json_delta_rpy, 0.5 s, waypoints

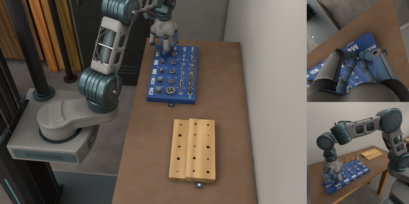R 396 446 51, 0 0 -100, 97 23 0, 17, tips 0 -18 158, 18 0 157, 0 18 158, -18 0 158. Base. Camera 510 -789 980, -9 70 -71, 99 12 -2

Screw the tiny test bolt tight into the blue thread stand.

{"arm": {"position": {"x": 0.1, "y": 0.4, "z": 1.2}, "rotation": {"roll": 0.0, "pitch": -0.1, "yaw": 64.9}, "grip": 0.12, "thumb": {"thumb_x": 0.0, "thumb_y": 0.1, "thumb_z": 0.0}, "index": {"index_x": 0.0, "index_y": 0.0, "index_z": -0.1}, "ring": {"ring_x": 0.1, "ring_y": 0.0, "ring_z": 0.0}}}
